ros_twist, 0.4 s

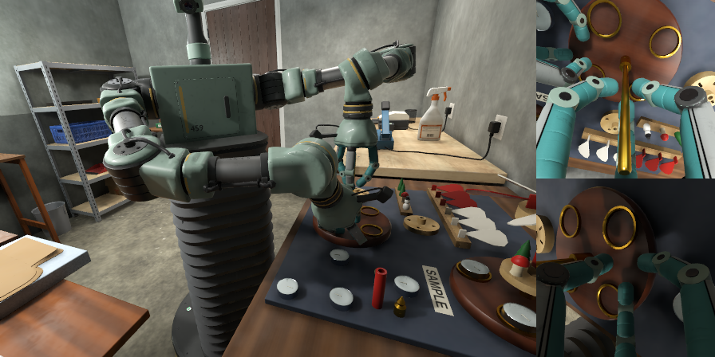R 452 236 53, -26 59 -77, 32 -70 -64, 29, tips 0 -23 146, 19 11 147, -20 12 147. L 391 281 133, 0 0 -100, -98 -19 0, 17, tips 0 16 146, 14 -9 147, -15 -7 146. Base. Camera 832 -74 352, -89 29 -35, 33 94 -6

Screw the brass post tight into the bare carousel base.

right_twist: {linear: {x: 0.000, y: 0.000, z: 0.000}, angular: {x: 0.00, y: 0.00, z: 0.00}}
right_gripper: {position: 0.038}
right_thumb: {thumb_x: 0.000, thumb_y: 0.000, thumb_z: 0.000}
right_index: {index_x: 0.002, index_y: 0.002, index_z: -0.002}
right_middle: {middle_x: 0.000, middle_y: 0.000, middle_z: 0.000}
left_twist: {linear: {x: 0.000, y: 0.000, z: 0.000}, angular: {x: 0.00, y: 0.00, z: 0.50}}
left_gripper: {position: 0.029}
left_thumb: {thumb_x: 0.000, thumb_y: 0.013, thumb_z: 0.000}
left_index: {index_x: 0.013, index_y: -0.005, index_z: 0.000}
left_middle: {middle_x: -0.011, middle_y: -0.008, middle_z: -0.001}
cmd_vel: {linear: {x: 0.000, y: 0.000}, angular: {z: 0.000}}
